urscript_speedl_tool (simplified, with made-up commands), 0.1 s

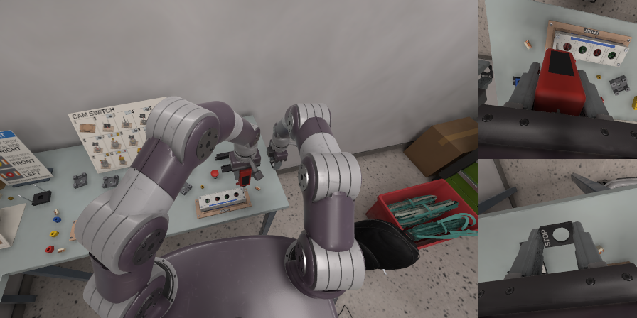R 166 802 531, 0 100 1, 23 1 -97, 41. L 18 654 382, -1 100 1, -97 0 -24, 46. Base. Camera 891, 0 82 57, 100 0 0

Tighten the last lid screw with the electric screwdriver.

right: speedl(in_tool([0.000, 0.000, 0.000, 0.00, 0.00, 0.00]), a=5)
right: rq_move(170)
left: speedl(in_tool([0.020, 0.002, 0.012, 0.00, 0.00, 0.00]), a=5)
left: rq_move(157)
set_base([0.000, 0.000, 0.00])
